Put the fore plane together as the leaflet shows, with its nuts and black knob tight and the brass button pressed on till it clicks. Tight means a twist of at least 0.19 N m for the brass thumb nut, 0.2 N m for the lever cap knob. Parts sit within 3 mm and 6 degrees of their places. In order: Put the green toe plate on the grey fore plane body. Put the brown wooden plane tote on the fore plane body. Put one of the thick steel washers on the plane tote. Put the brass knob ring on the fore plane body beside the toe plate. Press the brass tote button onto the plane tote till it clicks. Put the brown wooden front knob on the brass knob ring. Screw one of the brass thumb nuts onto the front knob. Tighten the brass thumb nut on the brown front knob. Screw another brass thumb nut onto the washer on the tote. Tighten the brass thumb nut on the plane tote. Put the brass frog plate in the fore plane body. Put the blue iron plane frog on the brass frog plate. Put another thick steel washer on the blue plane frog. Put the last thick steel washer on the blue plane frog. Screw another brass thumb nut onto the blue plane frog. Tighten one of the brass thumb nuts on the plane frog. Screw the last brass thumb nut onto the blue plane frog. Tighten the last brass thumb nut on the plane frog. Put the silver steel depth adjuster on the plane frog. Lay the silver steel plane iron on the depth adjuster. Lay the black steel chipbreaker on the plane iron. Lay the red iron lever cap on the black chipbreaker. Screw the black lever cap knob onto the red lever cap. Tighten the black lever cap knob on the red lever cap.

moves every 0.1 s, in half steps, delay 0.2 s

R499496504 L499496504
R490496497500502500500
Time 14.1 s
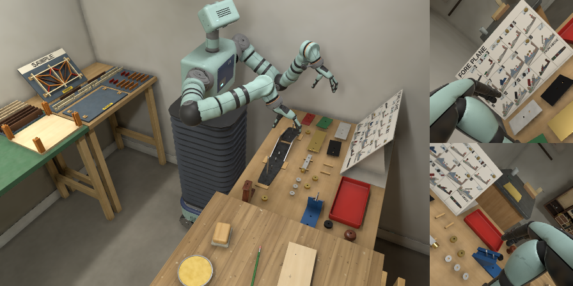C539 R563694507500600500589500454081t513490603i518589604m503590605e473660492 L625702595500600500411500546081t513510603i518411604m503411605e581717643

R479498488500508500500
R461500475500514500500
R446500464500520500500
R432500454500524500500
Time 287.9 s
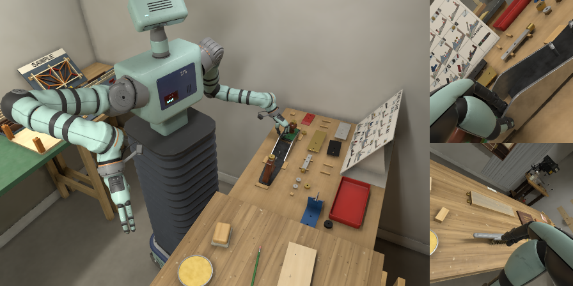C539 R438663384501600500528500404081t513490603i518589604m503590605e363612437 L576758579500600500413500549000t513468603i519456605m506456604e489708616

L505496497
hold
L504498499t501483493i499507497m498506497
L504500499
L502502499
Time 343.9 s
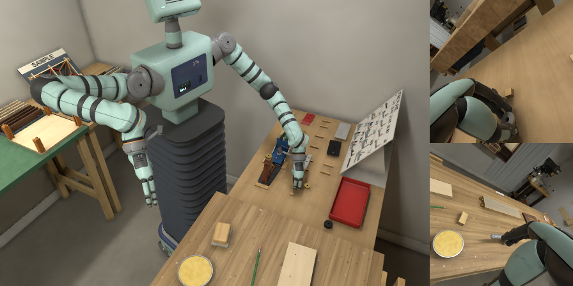C539 R449664404501600500528500404081t513490603i518589604m503590605e374612458 L578764496500600501499499600017t513477605i520448606m505447606e557694583

Lt501488497i499507498m500506498
Lt500490497
hold
hold
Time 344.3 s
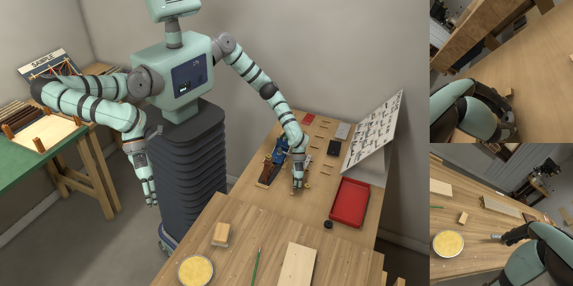C539 R449664404501600500528500404081t513490603i518589604m503590605e374612458 L578764496500600501499499600014t513475604i520448605m505448605e557694583

L499486504
L498474506498498499500
L496470515498492499500
L490468528500486500500
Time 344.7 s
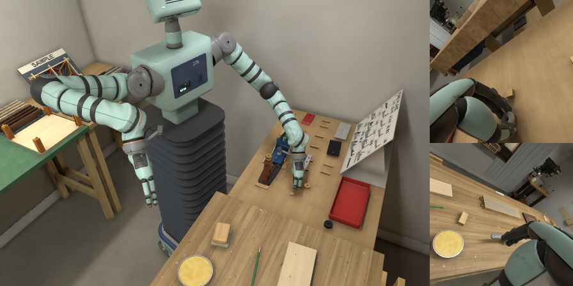C539 R449664404501600500528500404081t513490603i518589604m503590605e374612458 L578762496500600500498500600014t513475604i520449605m505448606e557693585

L484472549500476500500t501491498i499505499
L478476569500466500500t501489497
L474476586499458502500
L470478598499452502500
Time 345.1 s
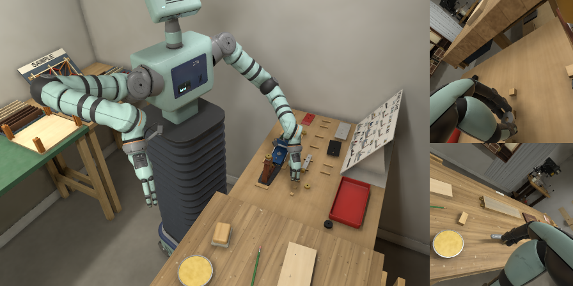C539 R449664404501600500528500404081t513490603i518589604m503590605e374612458 L575756506500600500480500598014t513475604i520449606m505448606e557695599

L471480596500454500500
L474484586501458498500
L477488575500464500500
L480492563500470500500
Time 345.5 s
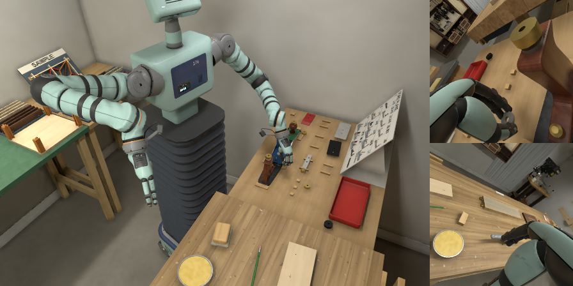C539 R449663404501600500528500404081t513490603i518589604m503590605e374612458 L568751526500600499448501586014t513475604i521449606m505448606e546700619

L486502550502476501500
L490512535502482501500
L495514519
L498512508
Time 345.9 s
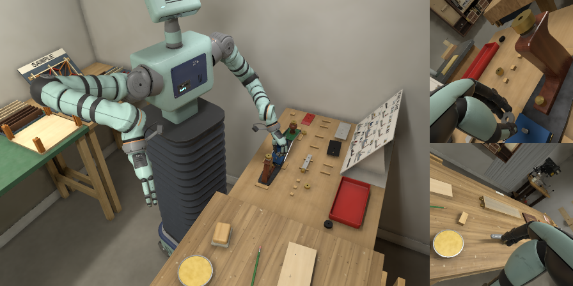C539 R449664404501600500528500404081t513490603i518589604m503590605e374612458 L564752537500600499433500574014t513475604i521449606m505448606e537703628

L499508504
L499502502500498500500
hold
hold
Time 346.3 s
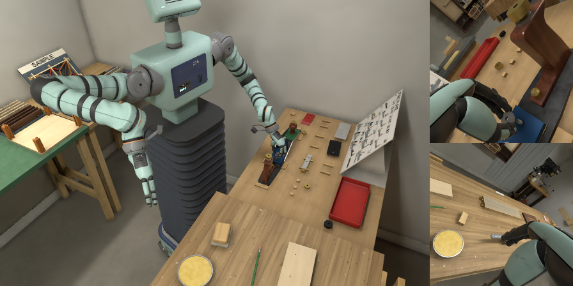C539 R449664404501600500528500404081t513490603i518589604m503590605e374612458 L564754538500600500432500573014t513475604i521449606m505448606e536703628

L494502498
L491506495
L494508498
L498506501
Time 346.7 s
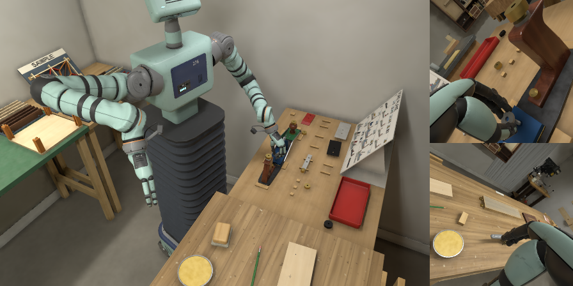C539 R449664404501600500528500404081t513490603i518589604m503590605e374612458 L563755537500600500432500573014t513475604i521449606m505448606e535704627

L499504502
hold
hold
hold
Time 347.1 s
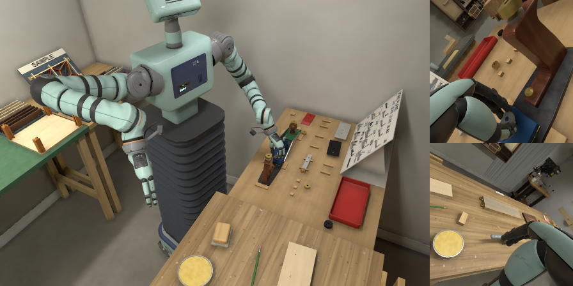C539 R449664404501600500528500404081t513490603i518589604m503590605e374612458 L563756537500600500432500573014t513475604i521449606m505448606e534704627

L501500502
L501504502t502490497i498506498m500506497
L499504502
L499504502
L499506502
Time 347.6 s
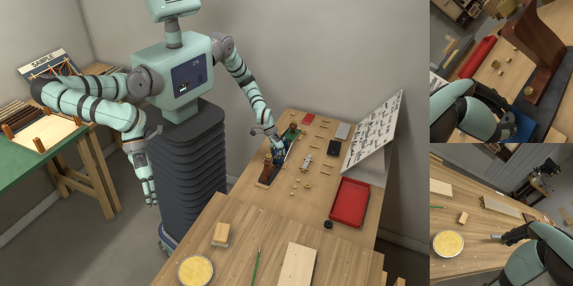C539 R449664404501600500528500404081t513490603i518589604m503590605e374612458 L563757537500600500432500573014t514475604i520449606m506449605e534704627

L499506502t500491498m500504499
Lt499492498i500504498m500503499
hold
hold
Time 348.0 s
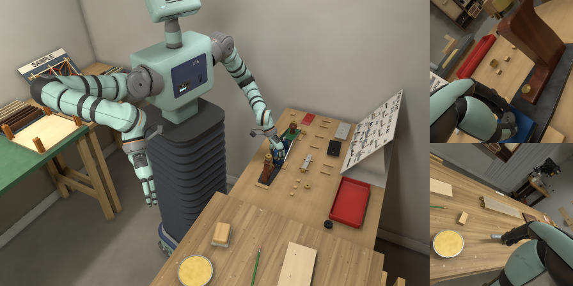C539 R449664404501600500528500404081t513490603i518589604m503590605e374612458 L563759537500600500432500573015t514476604i520449605m506449605e534705627

L502498501i499504499
L502500501
hold
L500502500
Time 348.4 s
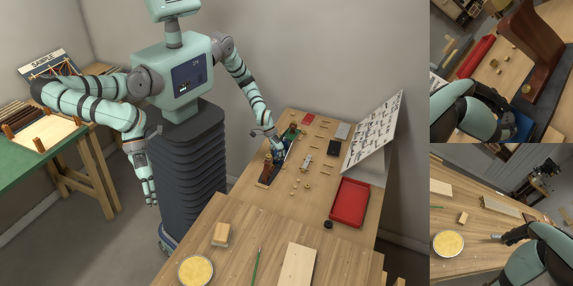C539 R449664404501600500528500404081t513490603i518589604m503590605e374612458 L563759537500600500432500573015t513476604i520449605m506448605e534705627

hold
L501500502t500496499i500502499m500502499
L501500502t501500500i500499500m500501500
Lt500501500m500499500
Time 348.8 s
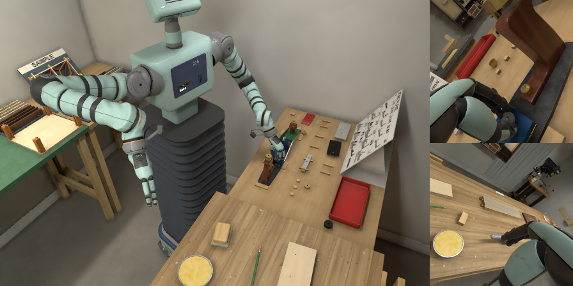C539 R449663404501600500528500404081t513490603i518589604m503590605e374612458 L563760537500600500432500573015t513476604i520449605m506448605e534705626

Lt500501500i500498500m500498500
Lt500502500i500498500m500497500
Lt500503500i500497500m500497500
Lt500507500i500493500m500493500
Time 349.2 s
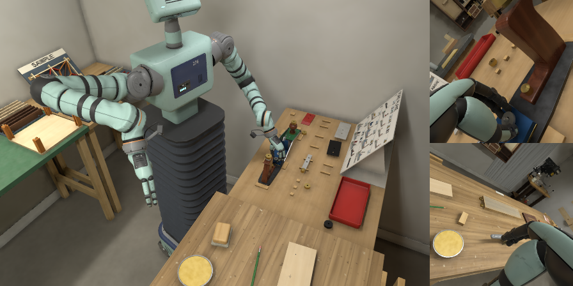C539 R449664404501600500528500404081t513490603i518589604m503590605e374612458 L563760537500600500432500573019t513478604i521446605m506446605e534705626

Lt499507500
Lt499506500
Lt499504500
Li499499500
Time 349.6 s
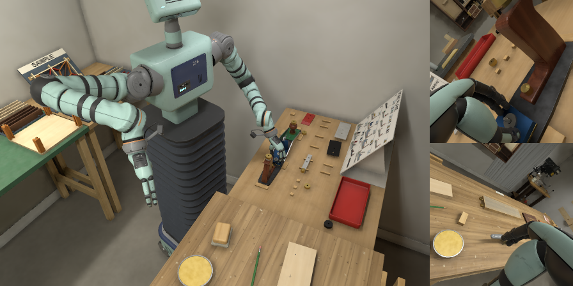C539 R449664404501600500528500404081t513490603i518589604m503590605e374612458 L563760537500600500432500573031t513484604i521440605m506440605e534705626

Lt500499500
Lt500498500
Lt500496500
Lt500495500i500502500m500501500
L500490500t501492499i500504500m500503499
L500478500t501489498i500505499m500505498
L507470491500498500500t501492498i500503499m500503499
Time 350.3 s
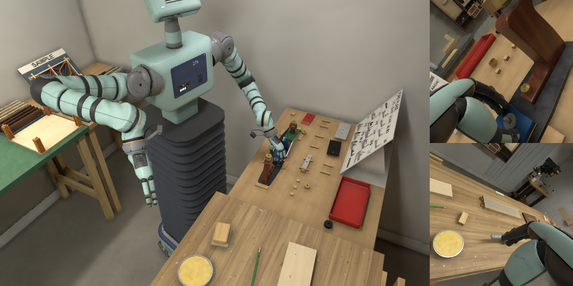C539 R449664404501600500528500404081t513490603i518589604m503590605e374612458 L563760537500600500432500573029t513482605i520440605m506440605e534705626

L518466474502494501500t500501500i500498500m500498500
L532468453500490500500t499509501i500493501m500493501
L546476432500486500500t499512502i500492501m500492501
L554486418500482500500
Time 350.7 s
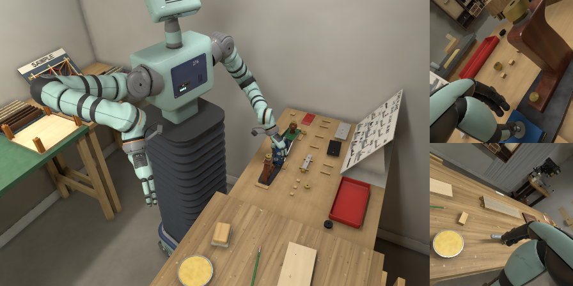C539 R449663404501600500528500404081t513490603i518589604m503590605e374612458 L566754533500600500430500571020t514475603i520443605m506442604e536706620

L559492411500480500500
L556496412500482500500t500502500
L551502421499484498500
L544506433499486498500
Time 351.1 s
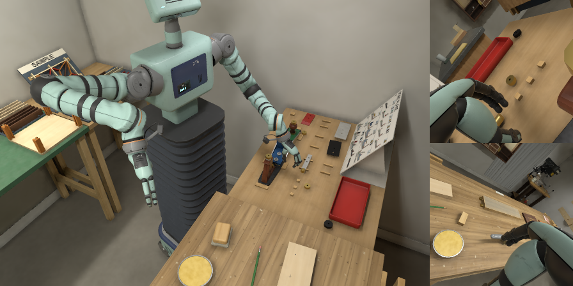C539 R449664404500600500528500404081t513490603i518589604m503590605e374612458 L579752514499600501421499561037t513486605i520436605m506435605e541707597

L536508446499486498500
L529512456499488498500e513478439
L524516467499492498500e512480451
L516516480498496499500
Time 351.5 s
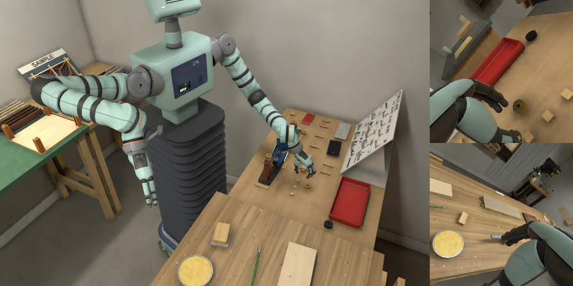C539 R449664404501600500528500404081t513490603i518589604m503590605e374612458 L589754499499600501414499551038t513486605i520436605m506435605e544703581

L507514491500498500500
L502508499
hold
hold
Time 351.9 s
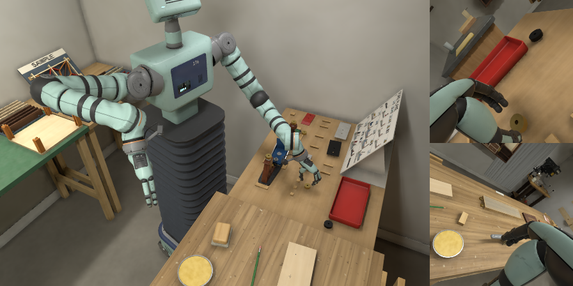C539 R449664404501600500528500404081t513490603i518589604m503590605e374612458 L591758495500600501413499549038t513486605i520436605m506435605e545701576

hold
L501512504498500499500
L501526504
L499526502498498499500
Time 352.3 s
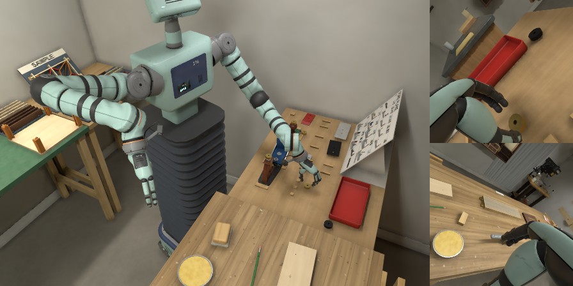C539 R449664404501600500528500404081t513490603i518589604m503590605e374612458 L591760496500600500413500549038t513486605i520436605m506435605e545702576

L499520502
L499512504
L499506504
hold
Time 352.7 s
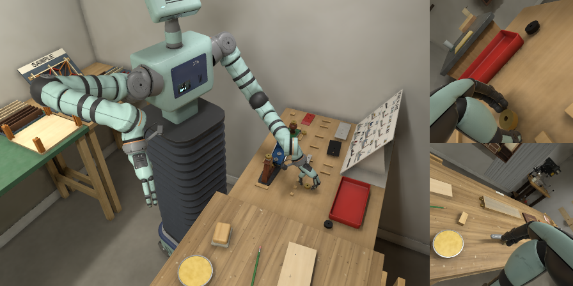C539 R449664404501600500528500404081t513490603i518589604m503590605e374612458 L591765496500600500412500548038t513486605i520436605m506435605e544702574

hold
Lt500497500i500503500m500502500
Lt500494500i500505500m500505500
Li500505500
Lt500495500i500505500m500505500
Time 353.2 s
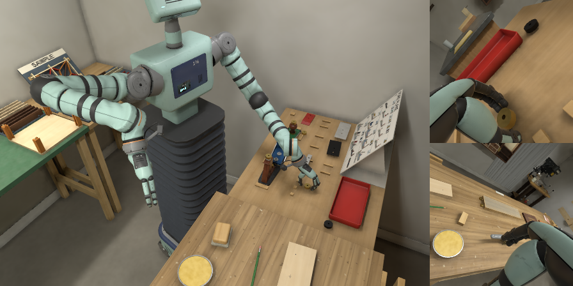C539 R449664404501600500528500404081t513490603i518589604m503590605e374612458 L591765495500600500412500548034t513484605i520438605m506437605e544702574

Lt500495500i500505500m500505500
Lt500496500i500505500
Lt500495500i500505500m500505500
Lt500500499m499500500
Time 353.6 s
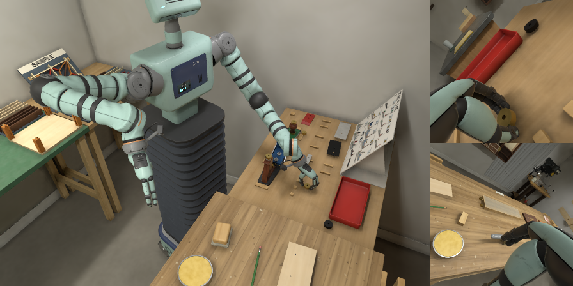C539 R449664404501600500528500404081t513490603i518589604m503590605e374612458 L591765495500600500412500548022t513478605i520444606m506443605e544702574

Lt500494498i500503499m500502499
Lt501488496i499505498m500505498
Lt502483495i499507497m500507497
hold
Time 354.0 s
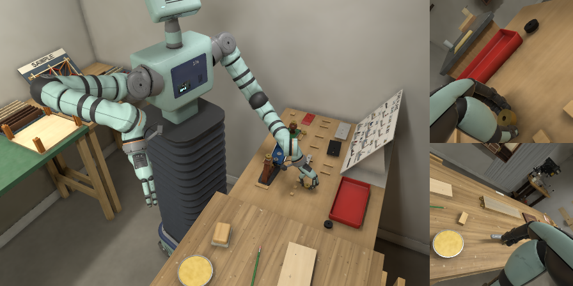C539 R449664404501600500528500404081t513490603i518589604m503590605e374612458 L591765496500600500412500548020t513477604i520446605m505444605e544702574

Li499507498m499507498
hold
hold
L501484502t501486496m500507497
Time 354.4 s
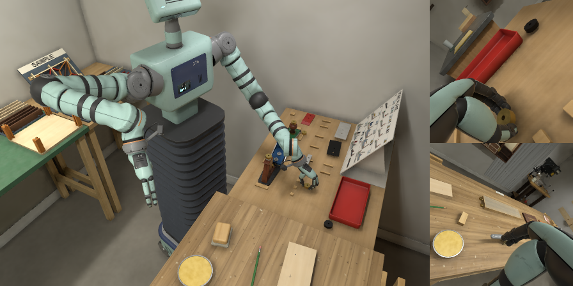C539 R449664404501600500528500404081t513490603i518589604m503590605e374612458 L591765496500600500412500548018t513476604i520446605m505444605e544702574

L501472504
L495464511500502500500
L488462521500504500500
L472468548500504500500
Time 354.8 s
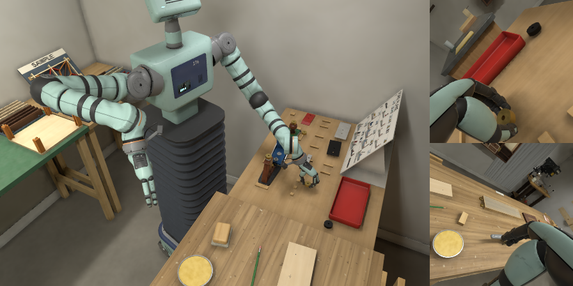C539 R449664404501600500528500404081t513490603i518589604m503590605e374612458 L590759497500600500413500549018t513476604i520446605m505444605e544703577

L456476575500504500500e484528587
L447478593500506500500
L440480602499508502500
L441482600499506502500
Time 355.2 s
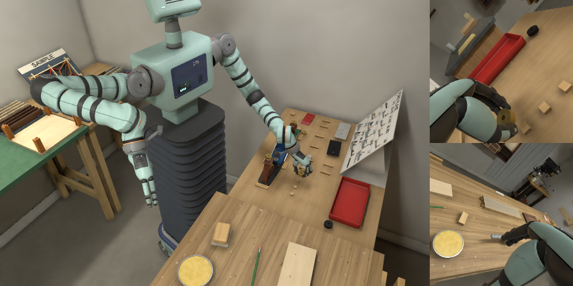C539 R449664404501600500528500404081t513490603i518589604m503590605e374612458 L582754510501600499415501552018t513476604i520446605m505444605e540708595

L447486591502506501500
L453488578502506501500e477494581
L461490566
L472498548502502501500
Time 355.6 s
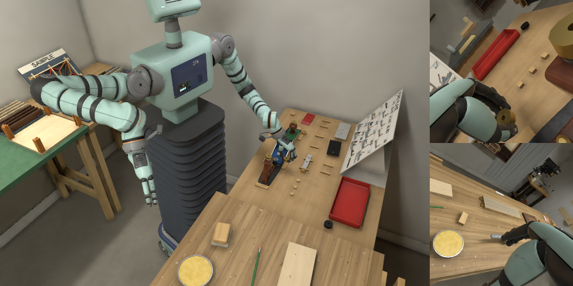C539 R449663404501600500528500404081t513490603i518589604m503590605e374612458 L570751530501600499417501556018t513476604i520446605m505444605e532709616

L482504532502502501500
L491510518
L496514507
L499510502
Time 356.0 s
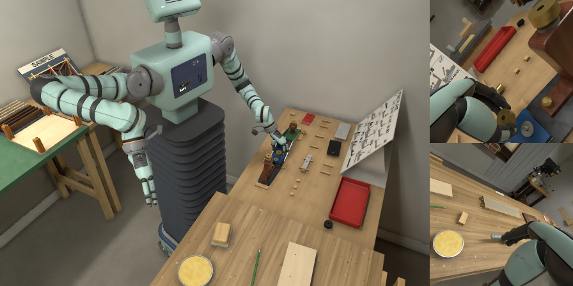C539 R449664404501600500528500404081t513490603i518589604m503590605e374612458 L565752537501600500418501557018t513476604i520446605m505444605e529708624

hold
hold
Lt500486496
hold
L491498502
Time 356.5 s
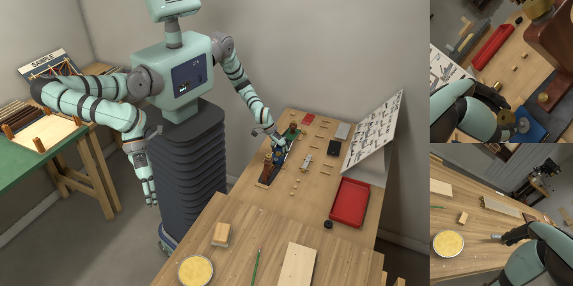C539 R449664404501600500528500404081t513490603i518589604m503590605e374612458 L565753537500600500418500557018t513476604i520446605m505444605e529708624

L485500500499500502500
L490502499
L496504499
L499502502
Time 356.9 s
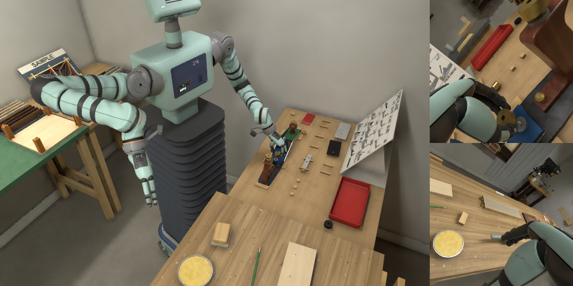C539 R449664404501600500528500404081t513490603i518589604m503590605e374612458 L563754537500600500418500557018t512476604i520446605m505444605e527709623

L501500502
hold
hold
hold
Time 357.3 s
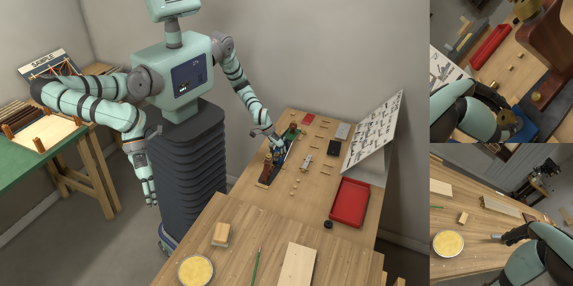C539 R449664404501600500528500404081t513490603i518589604m503590605e374612458 L563755537500600500418500557018t512476604i520446605m505444605e527709623

L499500502498500499500
hold
L500502500
L500504500
L499506502
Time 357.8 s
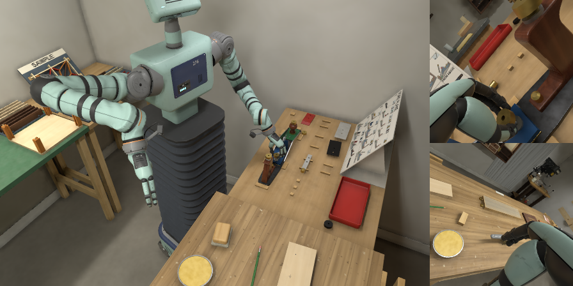C539 R449664404501600500528500404081t513490603i518589604m503590605e374612458 L563755537500600499418500557018t512476604i520446605m505444605e527709624

L499506502
hold
hold
hold
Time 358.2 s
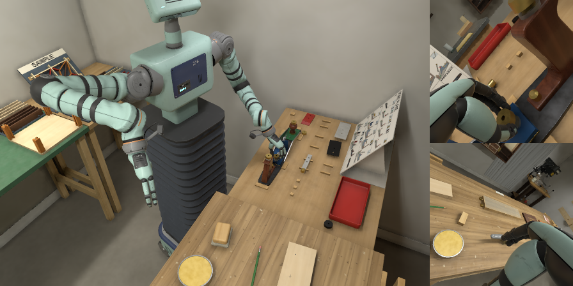C539 R449664404501600500528500404081t513490603i518589604m503590605e374612458 L563757537500600499418500557018t512476604i520446605m505444605e527709623

L501500502
L501502502
L501502502
hold
hold
